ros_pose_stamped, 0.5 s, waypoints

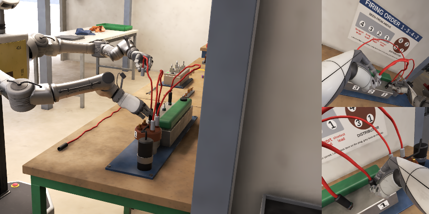R 852 13 132, 41 68 -61, 84 -54 -5, 3, tips 16 38 134, 17 64 136, 7 49 67, -11 47 60. L 729 208 276, 27 -85 -44, -95 -30 0, 4, tips 16 -37 134, 17 -65 135, 7 -49 67, -11 -47 60. Base. Camera 1415 -1452 673, -31 90 -31, 94 35 6
right_pose: {position: {x: 0.8522, y: 0.0129, z: 0.1324}, orientation: {x: -0.794, y: -0.419, z: -0.377, w: 0.229}}
right_gripper: {position: 0.0027}
right_thumb: {thumb_x: 0.0165, thumb_y: 0.0378, thumb_z: 0.1336}
right_index: {index_x: 0.0174, index_y: 0.0643, index_z: 0.1356}
right_middle: {middle_x: 0.0068, middle_y: 0.0491, middle_z: 0.0675}
right_ring: {ring_x: -0.0108, ring_y: 0.0469, ring_z: 0.0601}
left_pose: {position: {x: 0.7285, y: 0.2083, z: 0.2757}, orientation: {x: 0.686, y: -0.501, z: 0.426, w: 0.312}}
left_gripper: {position: 0.0036}
left_thumb: {thumb_x: 0.0163, thumb_y: -0.0372, thumb_z: 0.1343}
left_index: {index_x: 0.0167, index_y: -0.0654, index_z: 0.1354}
left_middle: {middle_x: 0.0071, middle_y: -0.0488, middle_z: 0.0674}
left_ring: {ring_x: -0.0109, ring_y: -0.0470, ring_z: 0.0602}
base: {forward: 0.0000, left: 0.0000, turn_left: 0.000}

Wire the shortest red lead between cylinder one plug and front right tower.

right_pose: {position: {x: 0.8522, y: 0.0129, z: 0.1344}, orientation: {x: -0.794, y: -0.419, z: -0.376, w: 0.228}}
right_gripper: {position: 0.0000}
right_thumb: {thumb_x: 0.0205, thumb_y: 0.0749, thumb_z: 0.1147}
right_index: {index_x: 0.0253, index_y: 0.0255, index_z: 0.1137}
right_middle: {middle_x: 0.0068, middle_y: 0.0491, middle_z: 0.0676}
right_ring: {ring_x: -0.0108, ring_y: 0.0469, ring_z: 0.0602}
left_pose: {position: {x: 0.7281, y: 0.2073, z: 0.2756}, orientation: {x: 0.685, y: -0.501, z: 0.427, w: 0.312}}
left_gripper: {position: 0.0000}
left_thumb: {thumb_x: 0.0164, thumb_y: -0.0553, thumb_z: 0.1282}
left_index: {index_x: 0.0197, index_y: -0.0464, index_z: 0.1284}
left_ring: {ring_x: -0.0109, ring_y: -0.0471, ring_z: 0.0602}
base: {forward: 0.0000, left: 0.0000, turn_left: 0.001}
